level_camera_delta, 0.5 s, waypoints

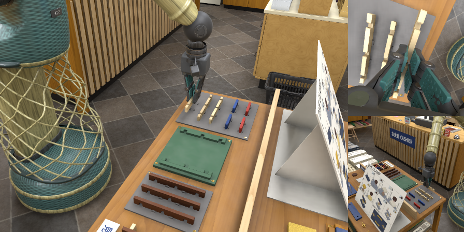R 75 510 834, 1 100 0, -93 1 38, 7. Camera 575, 1 58 81, 100 -2 0

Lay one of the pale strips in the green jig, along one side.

R460506354500500500493
